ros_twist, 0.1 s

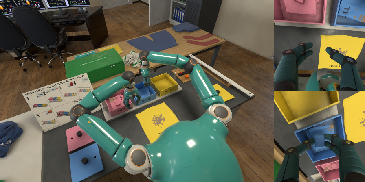R 588 -79 136, -1 0 -100, -95 32 1, 21, tips 0 -19 145, 12 20 146, -12 19 146. L 442 97 140, 0 0 -100, -1 -100 0, 34, tips 0 26 146, 12 -25 147, -12 -25 147. Base. Camera -114 269 850, 66 -25 -71, -43 -90 -9

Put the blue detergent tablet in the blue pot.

right_twist: {linear: {x: 0.011, y: 0.101, z: -0.096}, angular: {x: 0.00, y: 0.00, z: 0.00}}
right_gripper: {position: 0.006}
right_thumb: {thumb_x: 0.000, thumb_y: 0.000, thumb_z: 0.000}
right_index: {index_x: 0.000, index_y: 0.000, index_z: 0.000}
right_middle: {middle_x: 0.000, middle_y: 0.000, middle_z: 0.000}
left_twist: {linear: {x: 0.000, y: 0.000, z: 0.000}, angular: {x: 0.00, y: 0.00, z: 0.00}}
left_gripper: {position: 0.035}
left_thumb: {thumb_x: 0.000, thumb_y: 0.000, thumb_z: 0.000}
left_index: {index_x: 0.000, index_y: 0.000, index_z: 0.000}
left_middle: {middle_x: 0.000, middle_y: 0.000, middle_z: 0.000}
cmd_vel: {linear: {x: 0.000, y: 0.000}, angular: {z: 0.00}}
